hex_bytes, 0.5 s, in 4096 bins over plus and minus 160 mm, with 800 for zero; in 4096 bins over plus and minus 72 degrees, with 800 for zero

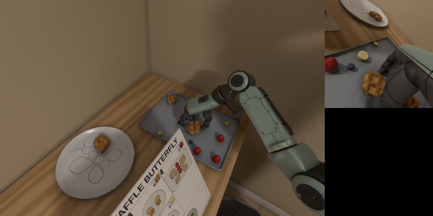R 145 567 415, -1 100 -5, -99 0 15, 44, tips 19 13 149, 19 100 150, 8 52 89, -13 48 79. Base. Camera 593, 1 74 67, 100 -2 0

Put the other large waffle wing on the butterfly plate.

800800800800800800B6C80286380080C77E802800800800800800800800800800
